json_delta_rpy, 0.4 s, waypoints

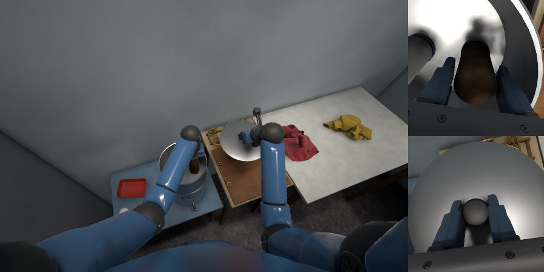R 569 -208 435, 55 15 -82, 27 -96 0, 33. L 511 25 316, 0 0 -100, 19 -98 0, 55. Base. Camera 103 -4 1120, 57 -3 -82, -5 -100 0

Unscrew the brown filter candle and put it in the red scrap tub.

{"right": {"position": {"x": -0.4, "y": 0.1, "z": 0.8}, "rotation": {"roll": 0.0, "pitch": -0.1, "yaw": 0.0}, "grip": 0.24}, "left": {"position": {"x": -0.4, "y": 0.0, "z": 0.7}, "rotation": {"roll": 0.0, "pitch": 0.1, "yaw": -22.4}, "grip": 0.42}, "base": {"forward": 0.0, "left": 0.1, "turn_left": 0.0}}
